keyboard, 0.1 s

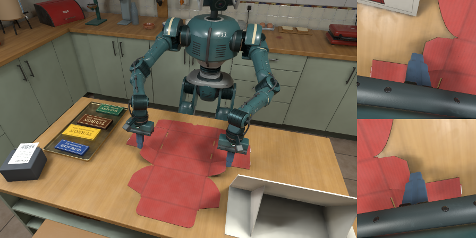R -167 728 716, -7 98 -18, -96 -2 27, 0. L 207 727 614, -6 98 -18, -96 -1 27, 0. Base. Camera 778, 0 63 78, 100 0 0

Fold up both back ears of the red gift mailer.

R> d5 r6 s1 L> a5 r6 w1
